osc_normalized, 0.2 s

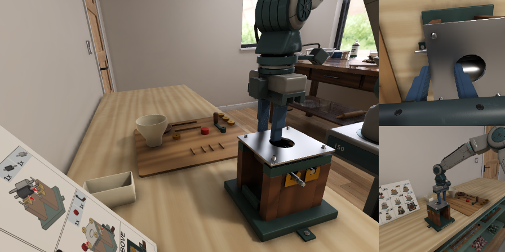R 556 45 156, 0 0 -100, 2 100 0, 35. Base. Camera 824 374 342, -25 -89 -39, -95 30 -6

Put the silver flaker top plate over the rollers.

[-0.002, -0.009, -0.021, 0.000, 0.000, 0.000, 0.56, 0.000, 0.000, 0.000]
